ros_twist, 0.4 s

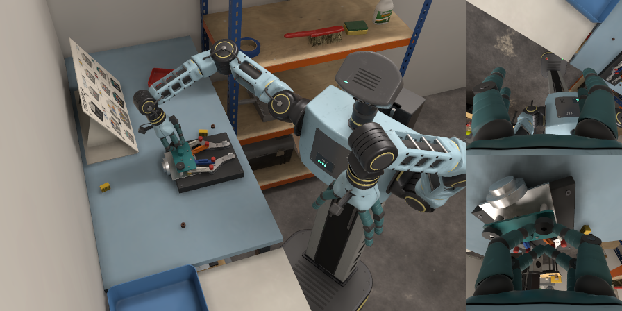R 265 -549 99, -30 29 -91, -70 -71 0, 22, tips 19 -19 130, 19 19 130, -19 5 126, -19 -5 126. L 412 167 532, 0 0 -100, 0 -100 0, 112, tips 19 66 131, 19 -66 131, -19 -66 131, -19 66 131. Base. Camera 996 350 1375, -49 -43 -76, -67 74 2

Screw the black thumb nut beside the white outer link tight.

right_twist: {linear: {x: 0.032, y: 0.005, z: -0.001}, angular: {x: -0.01, y: 0.00, z: -2.19}}
right_gripper: {position: 0.007}
right_thumb: {thumb_x: 0.000, thumb_y: -0.018, thumb_z: 0.008}
right_index: {index_x: 0.000, index_y: 0.024, index_z: 0.016}
right_middle: {middle_x: 0.000, middle_y: 0.026, middle_z: 0.017}
right_ring: {ring_x: 0.000, ring_y: -0.027, ring_z: 0.017}
left_twist: {linear: {x: -0.001, y: 0.000, z: 0.000}, angular: {x: 0.00, y: 0.00, z: 0.00}}
left_gripper: {position: 0.112}
left_thumb: {thumb_x: 0.000, thumb_y: 0.000, thumb_z: 0.000}
left_index: {index_x: 0.000, index_y: 0.000, index_z: 0.000}
left_middle: {middle_x: 0.000, middle_y: 0.000, middle_z: 0.000}
left_ring: {ring_x: 0.000, ring_y: 0.000, ring_z: 0.000}
cmd_vel: {linear: {x: 0.000, y: 0.000}, angular: {z: 0.000}}
